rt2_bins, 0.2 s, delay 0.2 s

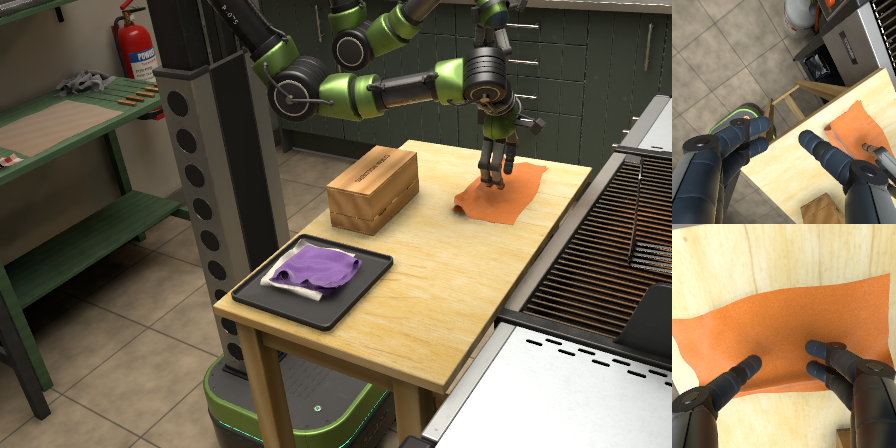R 612 -14 38, 0 1 -100, -5 -100 -1, 43, tips 0 -31 145, 12 29 147, -12 29 146. L 508 219 167, 9 0 -100, 76 -65 7, 28, tips 0 23 146, 12 -22 147, -12 -22 147. Base. Camera 1063 -1187 687, -51 70 -51, 84 53 -11

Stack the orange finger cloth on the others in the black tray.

0 128 128 127 128 128 128 162 128 128 128 128 128 128 128 128 128 128 128 128 128 128 128 198 128 128 128 128 128 128 128 128 128 128 128 128
